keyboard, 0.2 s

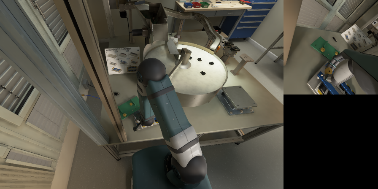R -31 829 393, 1 100 -1, -47 1 88, 18, tips 16 30 124, 23 63 125, 6 63 125. Base. Camera 919, 0 79 62, 100 0 0

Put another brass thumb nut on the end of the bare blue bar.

> f5 x15
